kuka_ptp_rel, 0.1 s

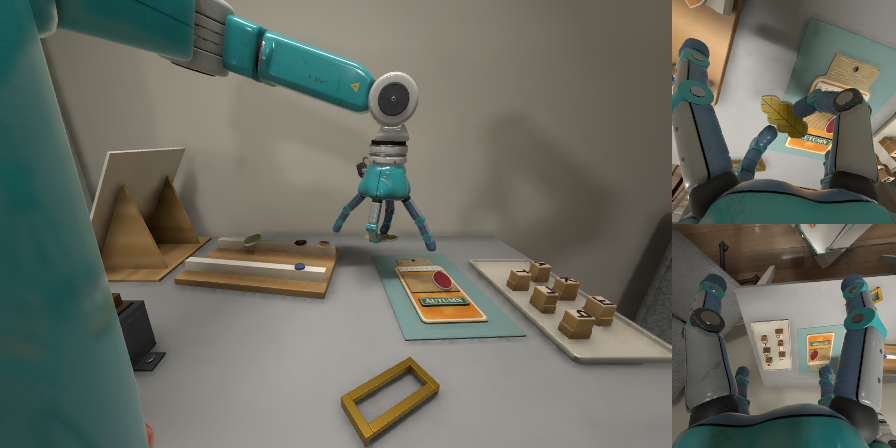R joints 103 33 -68 92 105 -97 -8, 418 -32 1057, 0 0 -100, 0 100 0, 126, tips 0 -73 123, 72 0 123, 0 72 123, -72 0 123. L joints 84 71 -90 104 -85 72 72, 458 324 880, -1 2 -100, 92 39 0, 26, tips 0 21 111, 84 0 117, 0 -19 111, -83 0 118. Torso joints 409. Head 49 19. Camera 138 71 1044, 62 72 -33, 76 -65 0

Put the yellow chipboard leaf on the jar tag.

L: PTP_REL {A1 -0.19, A2 -1.93, A3 0.51, A4 -0.90, A5 -0.52, A6 -0.37, A7 -6.69}
L: GRIP(11.5)
